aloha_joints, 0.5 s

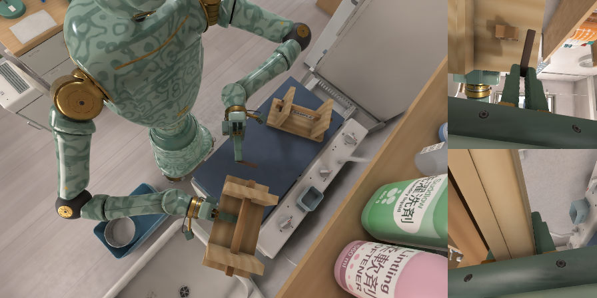R joints 39 50 -52 112 -21 -25 0, 583 -172 1085, 89 45 0, 0 1 -100, 26. L joints 89 33 -102 130 -7 -63 24, 459 -48 1182, 70 -71 5, -11 -3 99, 9. Torso joints 378. Base. Camera 501 -222 1776, -15 26 -95, 73 68 7
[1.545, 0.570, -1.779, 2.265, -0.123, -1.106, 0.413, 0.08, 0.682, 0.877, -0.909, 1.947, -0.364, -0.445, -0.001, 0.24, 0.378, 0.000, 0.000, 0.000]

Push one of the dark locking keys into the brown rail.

[1.446, 0.332, -1.734, 2.120, 0.015, -1.273, 0.446, 0.00, 0.679, 0.876, -0.905, 1.951, -0.370, -0.445, 0.000, 0.14, 0.378, 0.000, 0.000, 0.000]
